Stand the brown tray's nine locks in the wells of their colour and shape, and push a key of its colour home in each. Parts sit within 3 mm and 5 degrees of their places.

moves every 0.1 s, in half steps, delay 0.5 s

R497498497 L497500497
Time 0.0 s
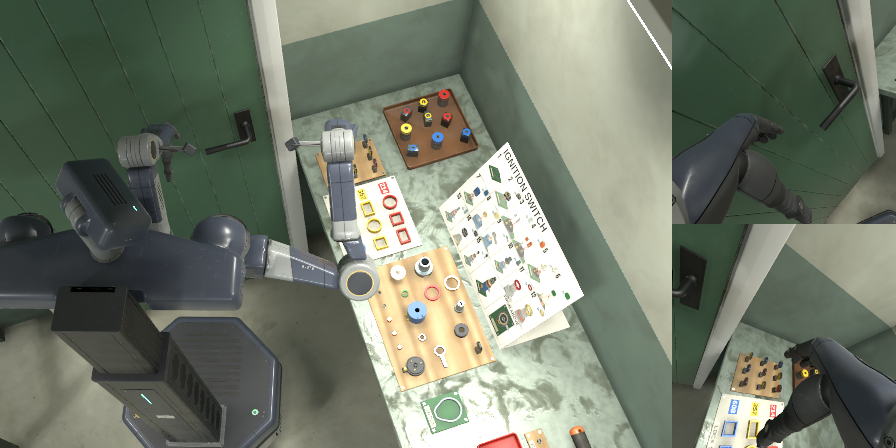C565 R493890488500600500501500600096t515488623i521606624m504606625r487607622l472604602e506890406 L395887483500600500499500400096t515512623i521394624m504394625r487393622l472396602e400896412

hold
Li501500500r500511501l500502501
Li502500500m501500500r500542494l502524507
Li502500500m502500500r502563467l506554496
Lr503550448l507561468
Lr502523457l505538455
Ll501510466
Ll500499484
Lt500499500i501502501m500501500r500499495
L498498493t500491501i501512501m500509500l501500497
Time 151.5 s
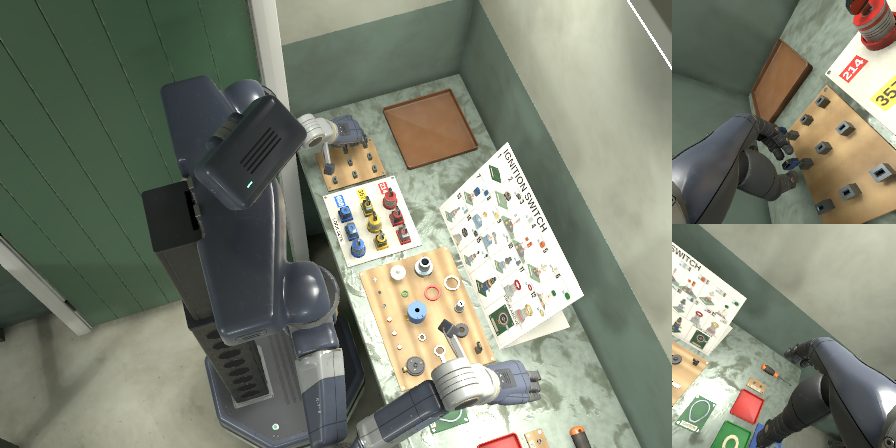C565 R571847334500600500596500530096t515488623i521606624m504606625r487607622l472604602e497847296 L499944528489594533405500469021t515471624i524435625m506435625r490460566l479461560e413896465

L494500500t500495500i500504500m500505500
L497500500t500495500i500504500m500505500
Lt500496500i500504500m500505500
Lt500496500i500504500m500505500
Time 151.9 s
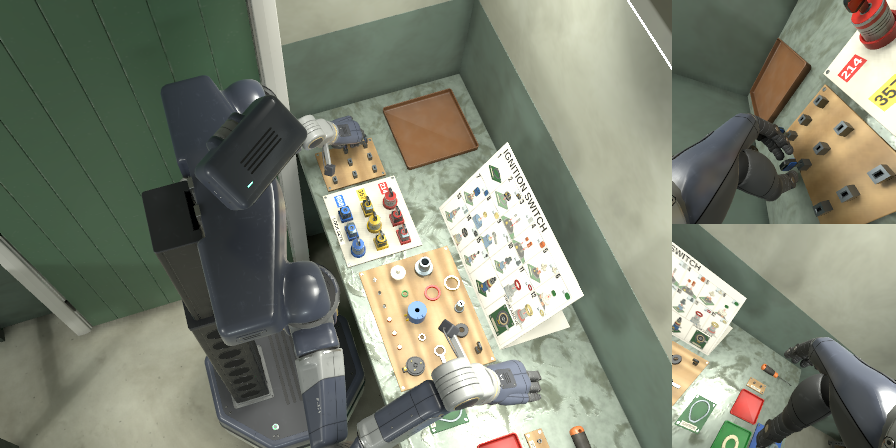C565 R571847334500600500596500530096t515488623i521606624m504606625r487607622l472604602e497847296 L500945527490594533405500469021t515471624i524435625m506435625r490460566l479461560e413896465

Lt500496500i500504500m500505500
Lt500495500i500505500m500505500
Lt500499500i500502500m500501500
Lt500494498i499501499m500502498r500500499l500500499
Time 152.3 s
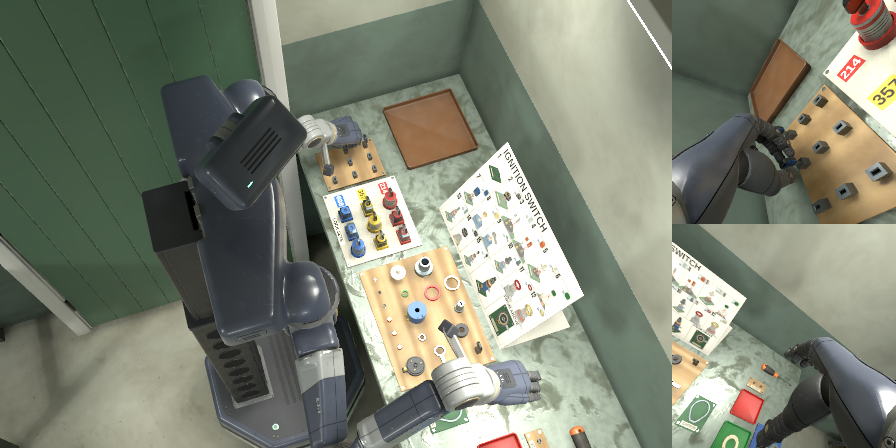C565 R571847334500600500596500530096t515488623i521606624m504606625r487607622l472604602e497847296 L499945527490594533405501469009t515465624i524441625m506441625r490460566l479461560e412896465

Lt501490496i499503498m500504497r500500497l500500498
Lt501487495i499505498m500506497l501500497
Lt501489496i499505498r500500497
L497496500t501489496i498506498r500500497l501499497
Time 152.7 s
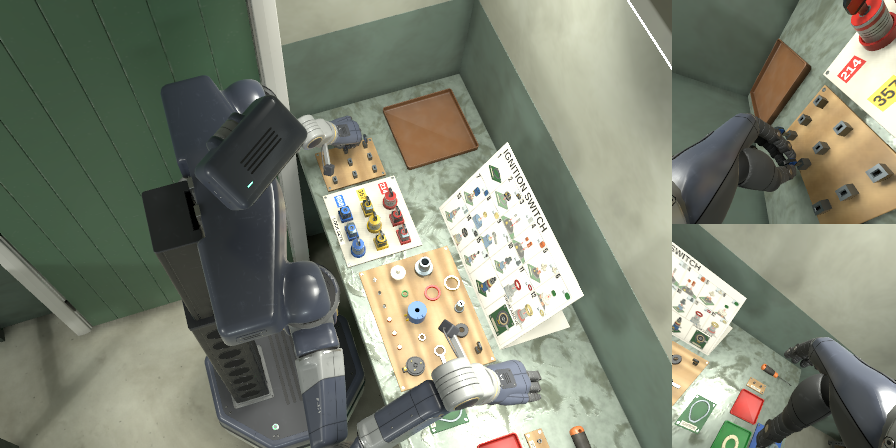C565 R571847334500600500596500530096t515488623i521606624m504606625r487607622l472604602e497847296 L499945527490594533405501469003t515462625i524445626m506445626r490460566l479461560e413896465

L497484500r500500497
L500470500r500500497l500500498
L510464495r500500497l500500498
L520462483
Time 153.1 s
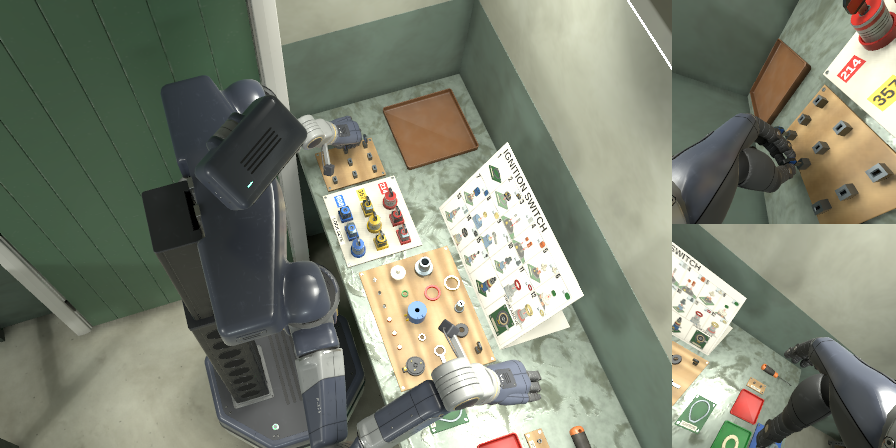C565 R571847334500600500596500530096t515488623i521606624m504606625r487607622l472604602e497847296 L499945527490594533405501469001t515461624i524444625m506445625r490460563l479461557e413896465

L529460454r500499498l500499498e508504506
L532458425e499498507
L528460403e491496508
L519462392500498497500r499499499l500499499e490494512
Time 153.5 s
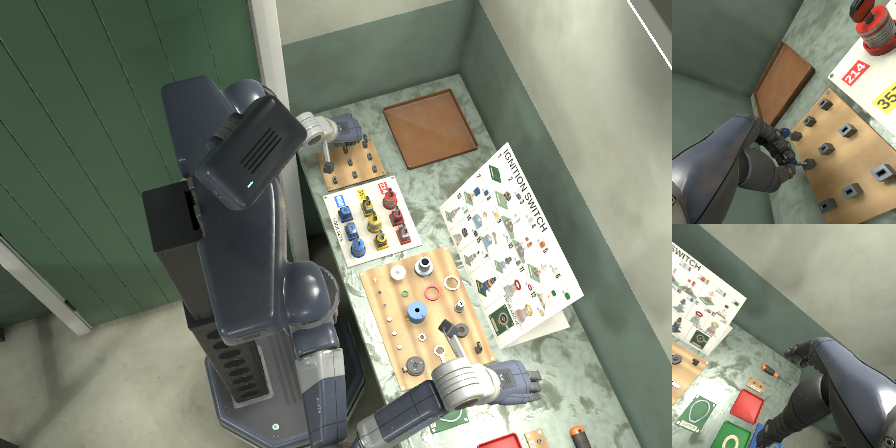C565 R571847334500600500596500530096t515488623i521606624m504606625r487607622l472604602e497847296 L500940527490594533405501469001t515461624i523444625m506445625r490460560l479460554e413896465

L511468386
L507474385
L501482382498500499500r500499499
L494492384500500497500
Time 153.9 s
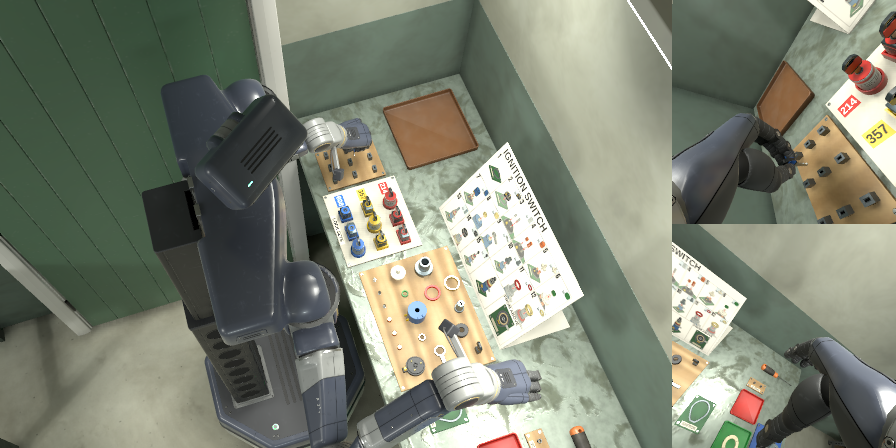C565 R571847334500600500596500530096t515488623i521606624m504606625r487607622l472604602e497847296 L506931515490594533405501469001t515461624i523444625m506445625r490459558l479459552e414897466

L485508398
L476524417
L476532448498500499500
L480530477
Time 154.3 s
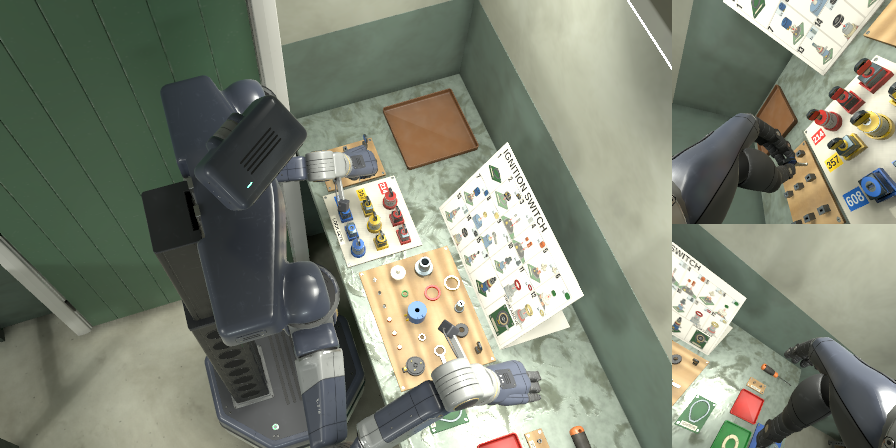C565 R571847334500600500596500530096t515488623i521606624m504606625r487607622l472604602e497847296 L509925486491594533405502468001t515461624i523444625m506445625r490458557l478458552e413896471

L487518494
hold
hold
hold
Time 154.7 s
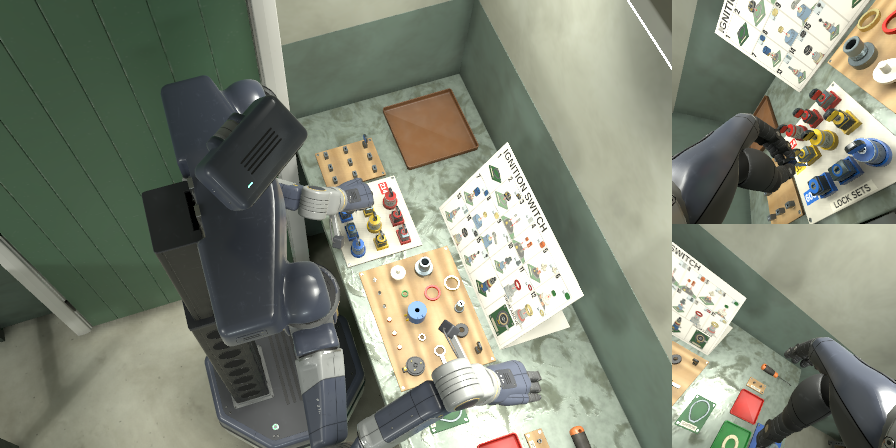C565 R571847334500600500596500530096t515488623i521606624m504606625r487607622l472604602e497847296 L506928468493594533405504468001t515461624i523444625m506445625r490458556l478458551e415897475

hold
L497504495500506503500
L498508487502510504500
L497514485500510503500
L498516487500508503500
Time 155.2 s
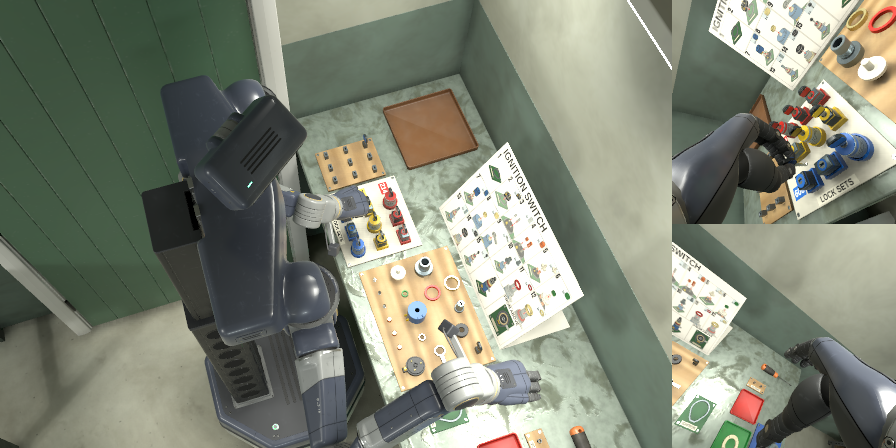C565 R571847334500600500596500530096t515488623i521606624m504606625r487607622l472604602e497847296 L504931466493594533405504468001t515461624i523444625m506445625r490458556l478458551e412895476

L497516495
L498516499
L499516502
L497512503
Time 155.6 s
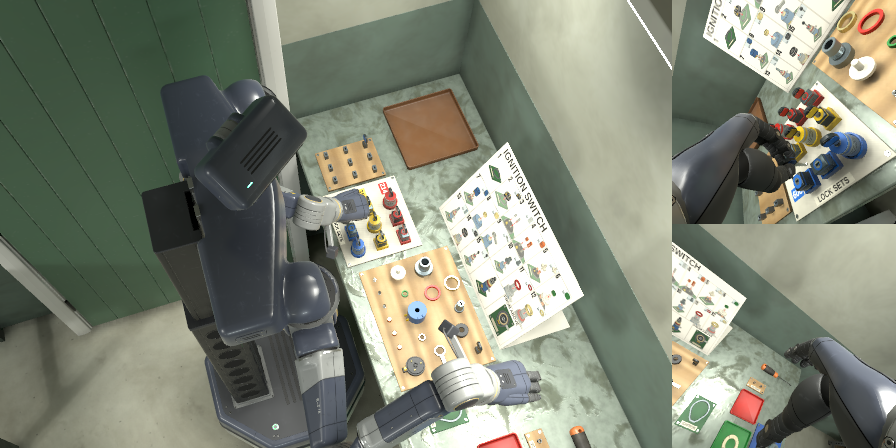C565 R571847334500600500596500530096t515488623i521606624m504606625r487607622l472604602e497847296 L504932464493594534404502473001t515461624i523444625m506445625r490458556l478458551e413896476

L497506503
hold
L499500502
hold
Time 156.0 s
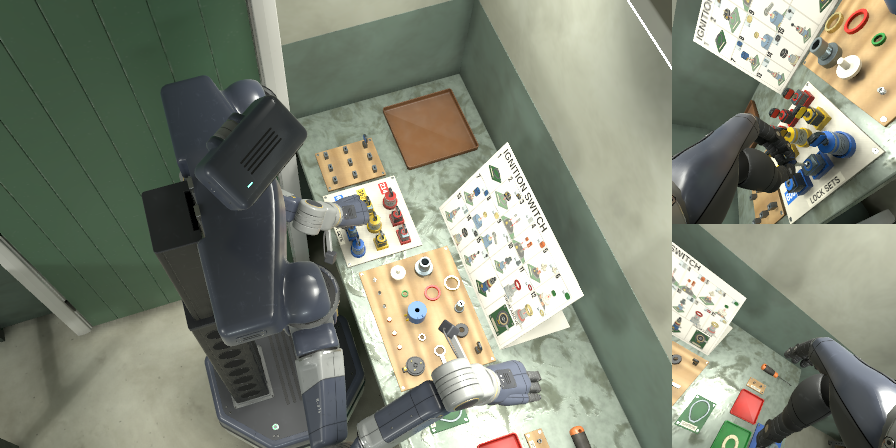C565 R571847334500600500596500530096t515488623i521606624m504606625r487607622l472604602e497847296 L504936463492594534403501475001t515461624i523444625m506445625r490458556l478458551e413896477

L499502502t500490496i500505498m499506497r500499499l500500499
L497508500
L496516502
L497520503
